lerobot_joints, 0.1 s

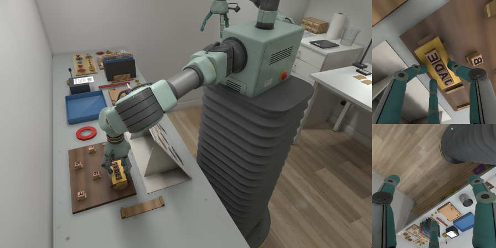R joints 106 43 -76 114 -120 137 115, 409 -192 1215, 0 0 -100, 0 100 0, 142, tips 0 -82 147, 71 41 147, -71 41 147. L joints 83 106 -121 115 -124 64 68, 191 554 862, 1 1 -100, 31 95 1, 42, tips 0 39 149, 20 -13 149, -20 -13 149. Torso joints 448. Base. Camera -451 821 1591, 58 -55 -61, -67 -74 4
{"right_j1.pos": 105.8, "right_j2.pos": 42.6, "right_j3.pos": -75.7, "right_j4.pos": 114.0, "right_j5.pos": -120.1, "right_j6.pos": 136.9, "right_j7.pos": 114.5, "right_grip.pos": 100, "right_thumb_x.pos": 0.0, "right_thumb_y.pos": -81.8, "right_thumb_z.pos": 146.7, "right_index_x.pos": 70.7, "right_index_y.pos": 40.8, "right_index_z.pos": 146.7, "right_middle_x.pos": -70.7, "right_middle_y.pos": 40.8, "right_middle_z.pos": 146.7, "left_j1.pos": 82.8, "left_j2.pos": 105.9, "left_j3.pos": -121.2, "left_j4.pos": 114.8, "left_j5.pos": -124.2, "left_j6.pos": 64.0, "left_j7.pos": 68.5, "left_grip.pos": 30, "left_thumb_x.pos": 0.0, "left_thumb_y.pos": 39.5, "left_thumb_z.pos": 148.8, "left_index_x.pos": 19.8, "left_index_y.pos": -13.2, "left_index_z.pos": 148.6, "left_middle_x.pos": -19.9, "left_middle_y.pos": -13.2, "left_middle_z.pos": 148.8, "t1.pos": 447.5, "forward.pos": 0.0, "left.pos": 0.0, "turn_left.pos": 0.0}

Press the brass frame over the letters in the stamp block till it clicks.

{"right_j1.pos": 105.8, "right_j2.pos": 42.6, "right_j3.pos": -75.8, "right_j4.pos": 114.0, "right_j5.pos": -120.1, "right_j6.pos": 136.9, "right_j7.pos": 114.5, "right_grip.pos": 100, "right_thumb_x.pos": 0.0, "right_thumb_y.pos": -81.8, "right_thumb_z.pos": 146.7, "right_index_x.pos": 70.7, "right_index_y.pos": 40.8, "right_index_z.pos": 146.8, "right_middle_x.pos": -70.7, "right_middle_y.pos": 40.8, "right_middle_z.pos": 146.8, "left_j1.pos": 82.8, "left_j2.pos": 105.9, "left_j3.pos": -121.1, "left_j4.pos": 114.9, "left_j5.pos": -124.2, "left_j6.pos": 64.1, "left_j7.pos": 68.5, "left_grip.pos": 19, "left_thumb_x.pos": 0.0, "left_thumb_y.pos": 23.2, "left_thumb_z.pos": 144.8, "left_index_x.pos": 21.2, "left_index_y.pos": -3.5, "left_index_z.pos": 147.0, "left_middle_x.pos": -20.9, "left_middle_y.pos": -2.7, "left_middle_z.pos": 146.9, "t1.pos": 447.6, "forward.pos": -0.3, "left.pos": 0.0, "turn_left.pos": 0.0}
